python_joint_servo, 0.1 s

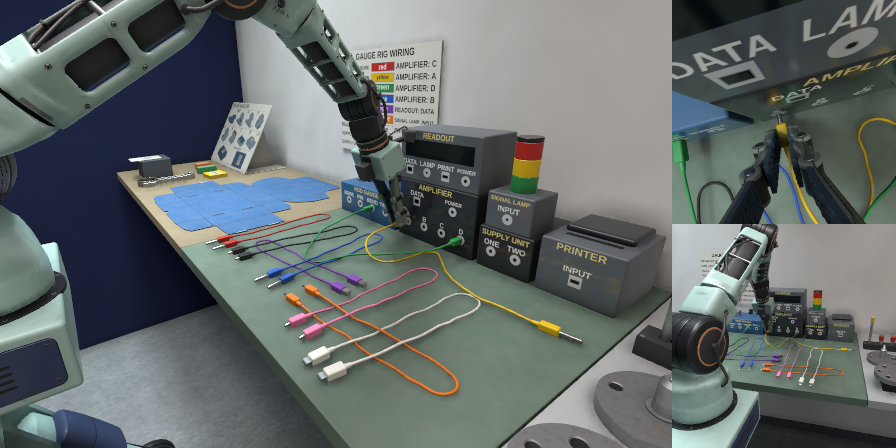R joints 11 52 30 78 -43 37 35, 730 75 58, 39 0 -92, -1 -100 -1, 12. Torso joints 305. Base. Camera 131 -537 355, 54 77 -35, 81 -58 -3
arm.servo_j([0.187, 0.908, 0.517, 1.356, -0.744, 0.646, 0.613])
arm.gripper.move(0.012)
torso.move(0.305)
base.move(0.000, 0.000, 0.000)

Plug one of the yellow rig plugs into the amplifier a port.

arm.servo_j([0.182, 0.926, 0.517, 1.322, -0.744, 0.651, 0.601])
arm.gripper.move(0.000)
